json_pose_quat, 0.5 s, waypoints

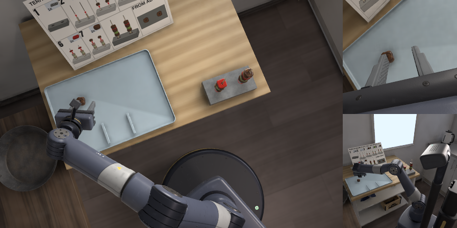R 673 95 909, 44 -43 -79, -70 -71 0, 44. Base. Camera 360 -41 1869, 10 -7 -99, -66 -75 -1
{"arm": {"position": [0.673, 0.095, 0.909], "rotation": [0.124, 0.876, -0.359, 0.299], "gripper": 0.044}, "base": [0.000, 0.000, 0.000]}

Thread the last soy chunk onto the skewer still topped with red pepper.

{"arm": {"position": [0.717, 0.111, 0.895], "rotation": [0.125, 0.874, -0.358, 0.303]}}
